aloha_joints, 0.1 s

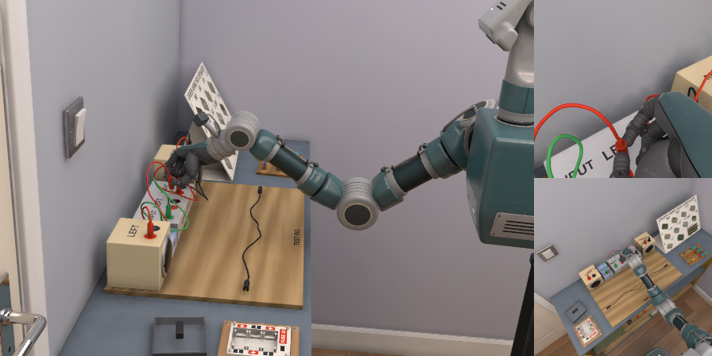R joints 46 7 -8 79 -2 -76 64, 756 -168 117, 42 38 -83, 68 -73 1, 1, tips 18 37 106, 18 60 107, 7 45 63, -10 43 56, -22 42 51. Torso joints 652. Base. Camera 379 1306 776, 10 -92 -38, -99 -13 6
[0.795, 0.122, -0.136, 1.383, -0.030, -1.328, 1.112, 0.01, 0.018, 0.037, 0.106, 0.018, 0.060, 0.107, 0.007, 0.045, 0.063, -0.010, 0.043, 0.056, -0.022, 0.042, 0.051, 0.652, 0.000, 0.000, 0.000]

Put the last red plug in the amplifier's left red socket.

[0.770, 0.151, -0.166, 1.371, 0.009, -1.252, 1.171, 0.00, 0.020, 0.048, 0.099, 0.020, 0.049, 0.101, 0.007, 0.045, 0.063, -0.011, 0.043, 0.056, -0.021, 0.042, 0.051, 0.652, 0.000, 0.000, 0.000]
